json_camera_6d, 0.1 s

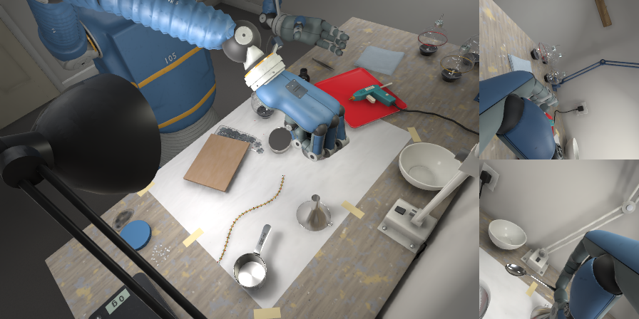R 189 -16 697, 23 73 64, 73 30 -61, 0, tips 30 61 175, 34 85 179, 11 71 106, -19 68 94. L 300 -454 1061, 11 66 -74, -99 -2 -17, 154, tips 26 17 196, 37 -167 198, 7 -168 200, -22 -169 194. Camera 749, -14 -60 -79
{"right": {"position": [0.189, -0.016, 0.697], "rotation": [0.638, -0.612, 0.467, 0.735, 0.302, -0.608], "gripper": 0.000, "thumb": [0.030, 0.061, 0.175], "index": [0.034, 0.085, 0.179], "middle": [0.011, 0.071, 0.106], "ring": [-0.019, 0.068, 0.094]}, "left": {"position": [0.300, -0.454, 1.061], "rotation": [0.122, -0.753, -0.646, -0.986, -0.018, -0.166], "gripper": 0.154, "thumb": [0.026, 0.017, 0.196], "index": [0.037, -0.167, 0.198], "middle": [0.007, -0.168, 0.200], "ring": [-0.022, -0.169, 0.194]}}

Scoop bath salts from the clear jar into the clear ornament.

{"right": {"position": [0.175, -0.054, 0.709], "rotation": [0.633, -0.470, 0.615, 0.769, 0.286, -0.572], "gripper": 0.000, "thumb": [0.030, 0.063, 0.175], "index": [0.034, 0.082, 0.177], "middle": [0.011, 0.071, 0.106], "ring": [-0.019, 0.068, 0.094]}, "left": {"position": [0.300, -0.455, 1.062], "rotation": [0.122, -0.753, -0.647, -0.986, -0.018, -0.165], "gripper": 0.154, "thumb": [0.026, 0.017, 0.196], "index": [0.037, -0.167, 0.199], "middle": [0.007, -0.168, 0.200], "ring": [-0.022, -0.169, 0.194]}}
